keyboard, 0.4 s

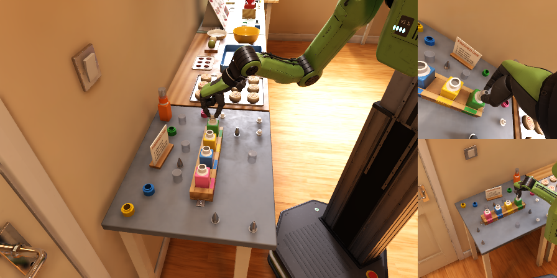R -1 535 752, 0 100 0, -97 0 24, 3, tips 15 32 124, 16 56 125, 6 44 63, -10 42 56. Base. Camera 657, -1 65 76, 100 2 0

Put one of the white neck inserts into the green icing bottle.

> f3 x3 thumb -1 -7 2 index -2 7 3
